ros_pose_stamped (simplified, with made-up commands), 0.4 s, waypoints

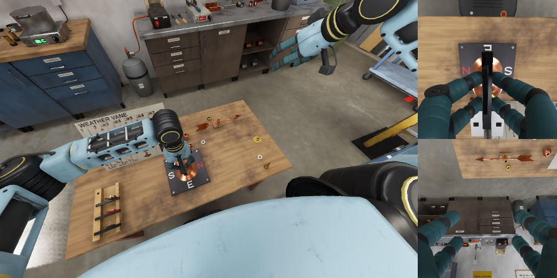R 454 -399 552, 62 0 -79, 0 100 0, 65, tips 19 -41 131, 19 41 131, -19 40 131, -19 -40 131. L 353 1 284, -1 0 -100, -2 100 0, 5, tips 19 11 131, 19 -11 131, -19 -11 131, -19 11 131. Base. Camera 119 -26 783, 51 -18 -84, -34 -94 0
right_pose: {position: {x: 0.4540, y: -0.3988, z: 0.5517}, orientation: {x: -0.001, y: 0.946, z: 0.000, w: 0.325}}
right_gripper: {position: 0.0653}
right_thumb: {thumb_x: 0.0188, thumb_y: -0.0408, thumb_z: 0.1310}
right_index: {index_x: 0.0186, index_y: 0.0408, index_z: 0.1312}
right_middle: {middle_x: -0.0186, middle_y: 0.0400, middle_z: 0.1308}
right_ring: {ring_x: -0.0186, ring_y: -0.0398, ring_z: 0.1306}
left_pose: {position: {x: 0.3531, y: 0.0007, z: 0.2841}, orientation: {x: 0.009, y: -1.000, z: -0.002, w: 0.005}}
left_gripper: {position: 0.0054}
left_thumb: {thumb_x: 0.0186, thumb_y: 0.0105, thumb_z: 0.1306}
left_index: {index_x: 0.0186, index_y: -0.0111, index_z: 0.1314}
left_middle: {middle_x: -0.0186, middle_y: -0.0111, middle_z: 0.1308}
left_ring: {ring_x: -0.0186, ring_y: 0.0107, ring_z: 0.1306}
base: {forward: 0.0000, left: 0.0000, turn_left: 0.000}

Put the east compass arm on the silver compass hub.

right_pose: {position: {x: 0.4539, y: -0.3987, z: 0.5519}, orientation: {x: -0.001, y: 0.946, z: -0.001, w: 0.326}}
right_gripper: {position: 0.0648}
right_thumb: {thumb_x: 0.0188, thumb_y: -0.0410, thumb_z: 0.1309}
right_index: {index_x: 0.0186, index_y: 0.0408, index_z: 0.1304}
right_ring: {ring_x: -0.0186, ring_y: -0.0397, ring_z: 0.1307}
left_pose: {position: {x: 0.3530, y: 0.0005, z: 0.2744}, orientation: {x: 0.009, y: -1.000, z: -0.001, w: 0.001}}
left_gripper: {position: 0.0000}
left_thumb: {thumb_x: 0.0186, thumb_y: -0.0087, thumb_z: 0.1214}
left_index: {index_x: 0.0186, index_y: 0.0204, index_z: 0.1117}
left_middle: {middle_x: -0.0186, middle_y: 0.0177, middle_z: 0.1129}
left_ring: {ring_x: -0.0186, ring_y: -0.0178, ring_z: 0.1129}
